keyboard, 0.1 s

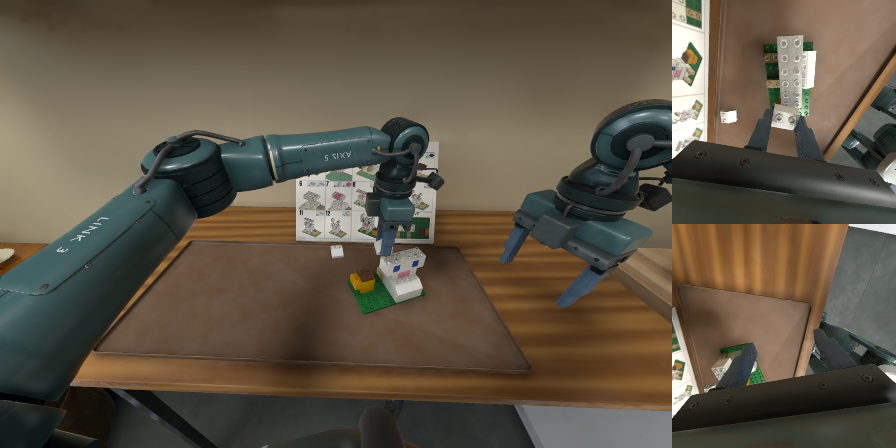R 310 265 241, 0 100 0, 33 0 -95, 80. L 99 302 361, -2 100 0, 5 0 -100, 31. Base. Camera 441, 0 57 82, 100 0 0

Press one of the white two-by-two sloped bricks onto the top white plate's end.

R> d1 s2 L> d19 r1 w2 q4 x31
